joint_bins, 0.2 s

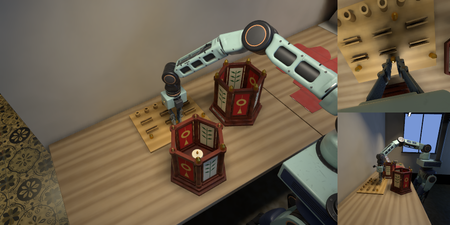R joints -3 75 40 67 -50 55 -129, 596 255 54, 1 0 -100, 0 -100 0, 17. Torso joints 432. Base. Camera -110 579 984, 61 -25 -75, -48 -87 -10

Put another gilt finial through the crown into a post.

130 110 131 146 132 130 136 0 128 128 128 128
